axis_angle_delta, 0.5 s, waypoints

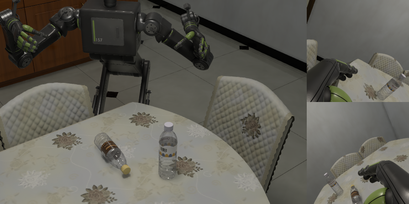R 523 -170 360, 3 93 -35, 99 1 12, 96, tips 15 -12 123, 21 106 124, 4 106 125, -13 107 122, -28 104 102. L 367 424 290, 85 -38 -35, -41 -91 0, 96, tips 15 12 123, 21 -106 124, 4 -106 125, -13 -107 122, -28 -104 102. Camera 2057 517 1079, -84 -12 -53, -15 99 1

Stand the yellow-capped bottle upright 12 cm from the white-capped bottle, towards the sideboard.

right position: 0.1 0.1 4.7; rotation: 0.91 -0.31 -0.27 0.1
left position: 0.0 0.0 4.7
